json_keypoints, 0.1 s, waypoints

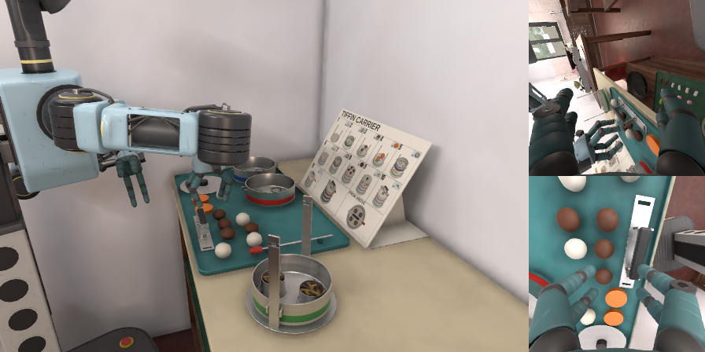R 369 -161 89, 0 -1 -100, -98 22 0, 55, tips 18 -36 131, 19 35 131, -19 35 131, -19 -35 131. L 218 5 107, -20 -88 -42, 27 36 -89, 112, tips 19 66 131, 19 -66 131, -19 -66 131, -19 66 131. Base. Camera -61 -971 523, 56 74 -38, 79 -61 -1
{"right": {"points": [368.5, -159.7, 209.4, 405.0, -168.8, 89.5, 332.1, -152.4, 89.3], "thumb": [18.4, -35.6, 131.2], "index": [18.6, 35.3, 130.9], "middle": [-18.6, 35.3, 130.8], "ring": [-18.6, -34.8, 130.7]}, "left": {"points": [241.6, 111.2, 157.3, 235.6, 29.1, 48.0, 199.9, -18.9, 165.3], "thumb": [18.6, 66.1, 131.0], "index": [18.6, -66.1, 131.0], "middle": [-18.6, -66.0, 131.1], "ring": [-18.6, 66.1, 131.0]}, "base": [0.0, 0.0, 0.000]}

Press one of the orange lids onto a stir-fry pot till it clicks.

{"right": {"points": [386.5, -84.3, 196.4, 423.0, -95.3, 76.6, 351.2, -73.1, 76.2], "thumb": [18.1, -35.8, 131.2], "index": [18.6, 35.6, 131.0], "middle": [-18.6, 35.2, 130.9], "ring": [-18.6, -35.1, 130.8]}, "left": {"points": [241.9, 111.5, 157.5, 235.6, 29.3, 48.3, 199.9, -18.5, 165.7], "middle": [-18.6, -66.1, 131.0]}}
